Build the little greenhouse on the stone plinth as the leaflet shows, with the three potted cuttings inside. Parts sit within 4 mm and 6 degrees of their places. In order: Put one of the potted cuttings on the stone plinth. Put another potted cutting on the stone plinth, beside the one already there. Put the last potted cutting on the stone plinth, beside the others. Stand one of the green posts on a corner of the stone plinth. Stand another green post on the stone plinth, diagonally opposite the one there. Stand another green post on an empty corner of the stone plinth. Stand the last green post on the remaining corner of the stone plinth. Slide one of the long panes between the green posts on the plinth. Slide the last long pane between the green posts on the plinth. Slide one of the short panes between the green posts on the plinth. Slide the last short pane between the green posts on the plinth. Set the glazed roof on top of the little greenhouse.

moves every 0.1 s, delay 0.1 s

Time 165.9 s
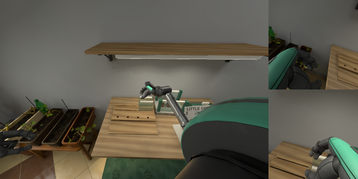C535 R521614388447584514506487599036t515522624i524572625m506572625r490540566l479539560e573601280 L402593296564568536550499414030t515476624i524431625m506431625r490460566l478461560e413599190 E469536

R533531522503500494500 L538509540501507499500e504507533
R520528515503500496500 L540509539501507499500e507507533
R507524507 L541509537501507499500e508506533
R499514502500500499500 L542509535500507499500e509504532
R498505500500500499500 L543509534501507499500e511503532
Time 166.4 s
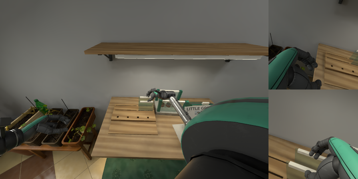C535 R533628396453587517504483598037t515521624i524573626m506573625r490540566l478539560e575600282 L423597316569567528538499408030t515476624i524431625m506431625r490460566l478461560e416601207 E469536

L544508533501508500500e513502530
L545509531501507500500
L547509530501507499500
L548509528500507499500e509497526
L548508527500507499500e497491525
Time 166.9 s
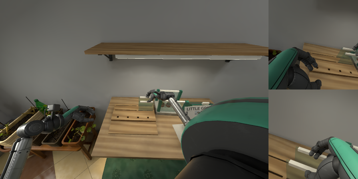C535 R532629396454587517504483598037t515521624i524573626m506573625r490540566l478539560e574600282 L448602332573566518525499403030t515476624i524431625m506431625r490460566l478461560e423602223 E469536

L547509526501507499500e495489525
L546509525501507499500e495487527
L544508523500506499500e494484528
L535506519500504500500e494484524
L524504514501503500500e497488517
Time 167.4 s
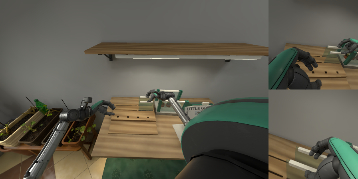C535 R532629396454587517504483598037t515521624i524573626m506573625r490540566l478539560e575600282 L472607345576565509512499401030t515476624i524431625m506431625r490460566l478461560e420594236 E469536

L512502507e499493509
hold
hold
hold
R499509501t500502501i500497500m500498501
